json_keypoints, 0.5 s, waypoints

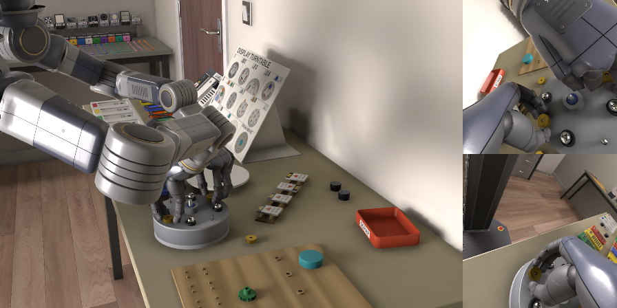R 376 -33 65, 0 -1 -100, -68 74 -1, 23, tips 15 28 124, 24 67 125, 6 65 124, -10 43 56, -22 42 51. L 474 50 65, 0 1 -100, -60 80 1, 22, tips 15 -28 124, 24 -66 125, 6 -64 124, -10 -43 56, -22 -42 51. Base. Camera 345 -1062 596, 15 92 -36, 99 -17 -2
{"right": {"points": [375.3, -32.3, 184.7, 390.0, -49.0, 64.9, 361.2, -17.6, 64.5], "thumb": [15.3, 28.2, 124.3], "index": [24.0, 66.9, 125.5], "middle": [6.5, 64.9, 124.5], "ring": [-10.2, 43.2, 55.8], "little": [-21.8, 41.8, 50.7]}, "left": {"points": [474.2, 48.7, 184.8, 461.4, 66.3, 65.0, 486.2, 32.9, 64.6], "thumb": [14.5, -28.4, 124.1], "index": [24.0, -66.4, 125.4], "middle": [6.1, -63.8, 123.8], "ring": [-10.0, -43.4, 55.7], "little": [-21.7, -41.7, 51.0]}, "base": [0.0, 0.0, 0.000]}

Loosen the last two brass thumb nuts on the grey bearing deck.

{"right": {"points": [375.1, -35.1, 183.9, 372.5, -59.1, 64.0, 377.1, -12.4, 63.8], "thumb": [15.4, 25.5, 124.3], "index": [23.9, 67.1, 125.7], "middle": [6.5, 67.9, 125.4], "ring": [-10.1, 41.9, 60.1], "little": [-20.8, 39.8, 55.7]}, "left": {"points": [475.4, 47.7, 184.7, 479.6, 70.1, 64.8, 470.4, 25.7, 64.7], "thumb": [15.4, -26.3, 124.1], "index": [24.0, -66.9, 125.4], "middle": [6.1, -66.7, 125.0], "ring": [-9.9, -41.2, 58.9], "little": [-20.8, -39.7, 54.1]}}
